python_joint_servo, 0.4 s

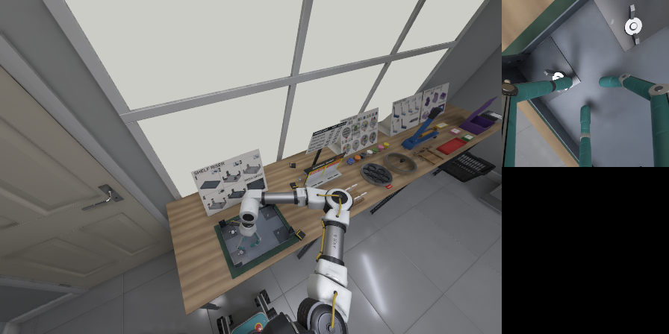R joints 108 54 -107 114 -78 77 -58, 428 -140 21, -13 14 -98, 41 -89 -18, 44, tips 0 -28 199, 25 14 199, -25 14 200. Torso joints 244. Base. Camera 168 -41 962, 59 -29 -75, -44 -90 0
arm.servo_j([1.878, 0.944, -1.866, 1.991, -1.358, 1.341, -1.014])
arm.gripper.move(0.044)
arm.move_thumb(0.000, -0.028, 0.199)
arm.move_index(0.025, 0.014, 0.199)
arm.move_middle(-0.025, 0.014, 0.200)
torso.move(0.244)
base.move(0.000, 0.000, 0.000)

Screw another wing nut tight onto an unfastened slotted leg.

arm.servo_j([1.897, 0.948, -1.850, 1.994, -1.336, 1.371, -1.016])
arm.gripper.move(0.041)
arm.move_thumb(0.000, -0.023, 0.199)
arm.move_middle(-0.023, 0.014, 0.200)
